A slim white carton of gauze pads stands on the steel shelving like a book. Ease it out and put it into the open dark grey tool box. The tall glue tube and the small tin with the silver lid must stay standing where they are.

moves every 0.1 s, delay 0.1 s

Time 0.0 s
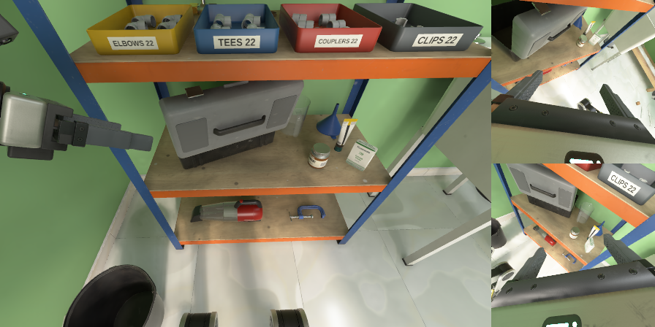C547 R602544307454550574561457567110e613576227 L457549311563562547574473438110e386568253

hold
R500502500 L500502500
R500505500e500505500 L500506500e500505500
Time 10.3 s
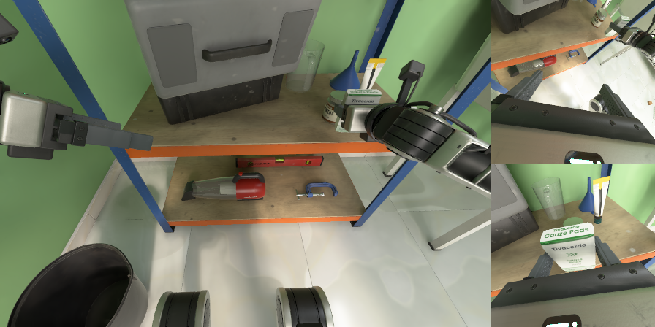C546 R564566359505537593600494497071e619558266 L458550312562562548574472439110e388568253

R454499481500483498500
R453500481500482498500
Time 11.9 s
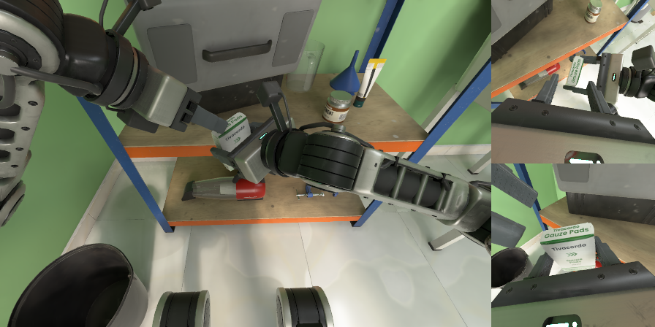C546 R493566330440543568567482572071e594567288 L488547320549571550573497432054e410558288

hold
R500500500
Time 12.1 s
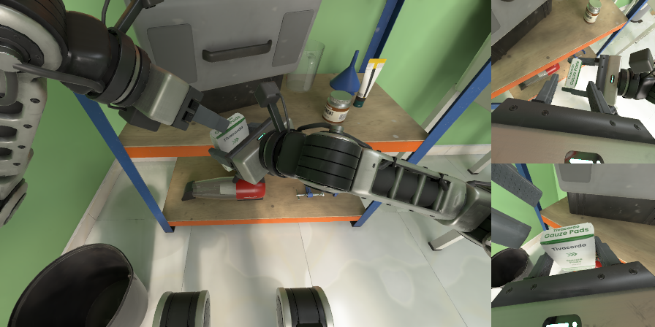C546 R493566329439542567567482572071e594568288 L488547320549571550573497431054e410558288

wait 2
L503505503
L507510506501501501500e506508500
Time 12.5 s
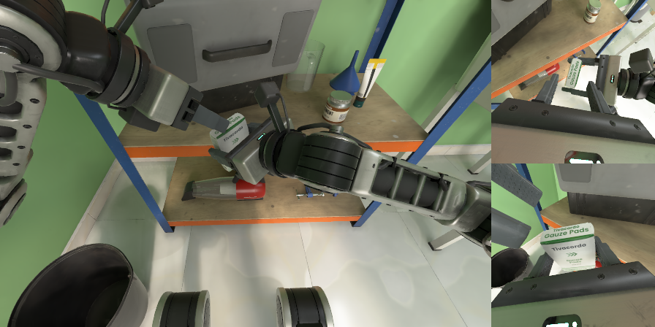C546 R493566329439542567567482572071e594568288 L488547320549571550573497431054e410559288

L512516511501503502500
L515520514500504502500
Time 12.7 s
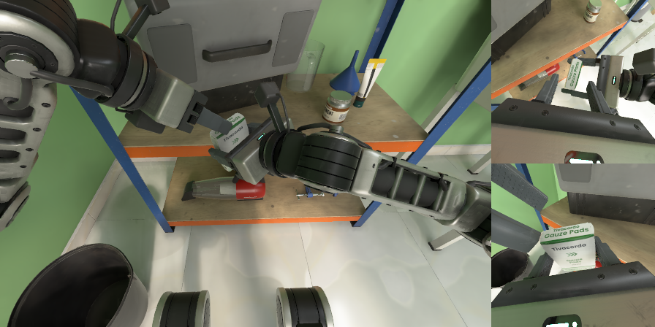C546 R493566329440542567567482572071e594568289 L490550322549572550572499430054e412561288

L513518513500503501500
L510514510501502501500
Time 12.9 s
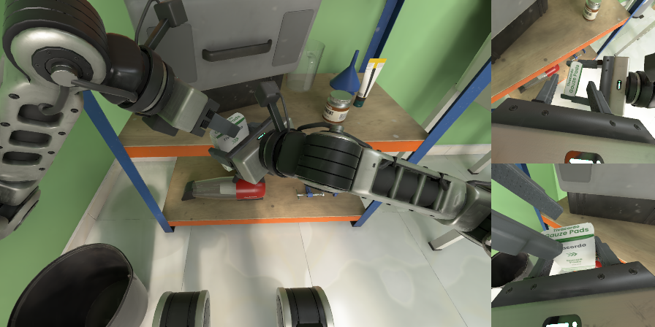C546 R493566329440542567567482572071e593567289 L494554325550572548570499428054e413562288

L507510507501502501500
L505507505500502500494
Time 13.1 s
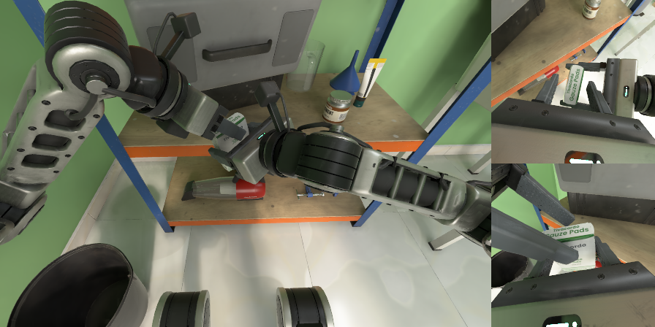C546 R493566329440542567567482572071e594567289 L495556327550572548569500428054e414563288

L504505503500501500500
L503504502
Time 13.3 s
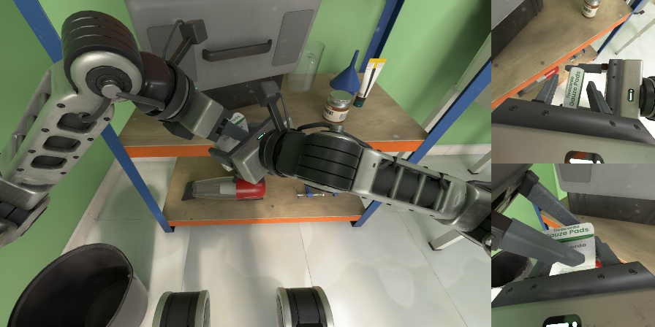C546 R493566329439542567567482572071e594567289 L496558328550572547568500427052e414564288

hold
hold
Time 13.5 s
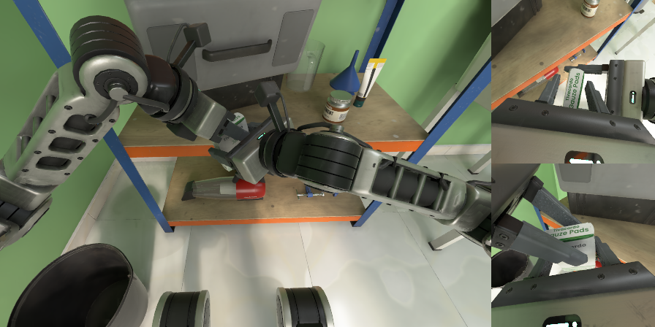C546 R493566329439542567567482572071e594567289 L497559328550573547568501427048e415564288

L500499500500500500490
hold
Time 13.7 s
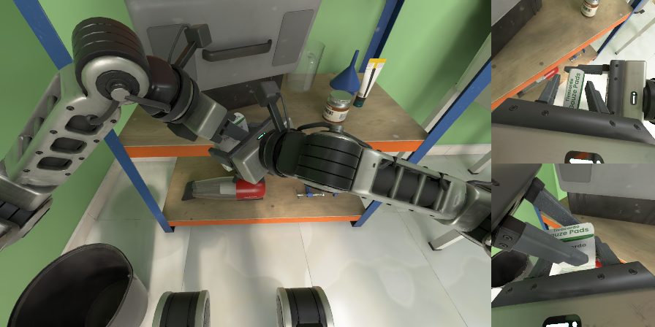C546 R493566329439542567567482572071e594567289 L497559328550573547568501427048e415564288

hold
L500500500500500500486
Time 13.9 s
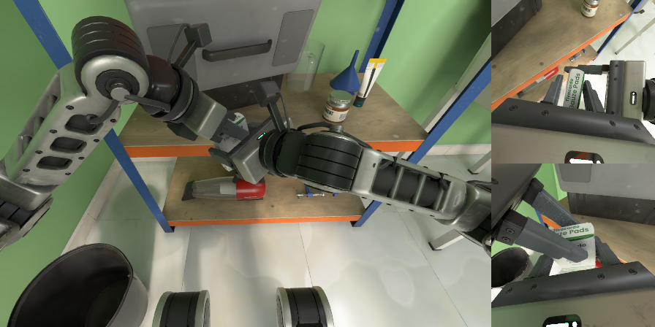C546 R493566329439542567567482572071e594567289 L497559328550573547568501426038e415564288

hold
L499500500500500500497
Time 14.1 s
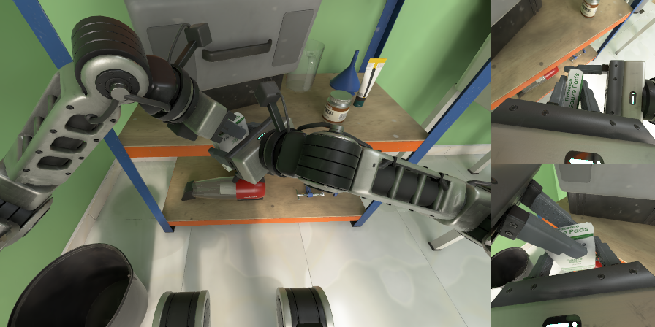C546 R492566329439542567567482572071e594567289 L497559328550573547568501426025e415564288

hold
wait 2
R500500500500500500529
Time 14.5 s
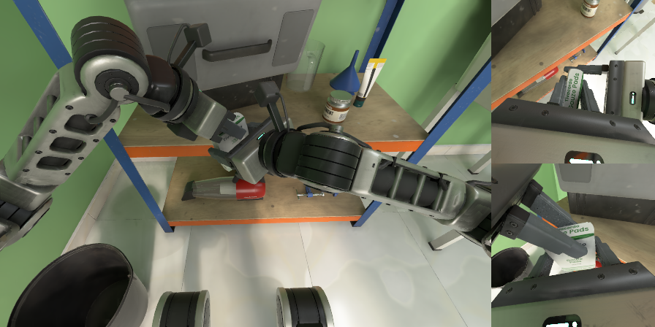C546 R492566329440542567567482572071e593567289 L497559328550573547568500426025e415564288

hold
hold
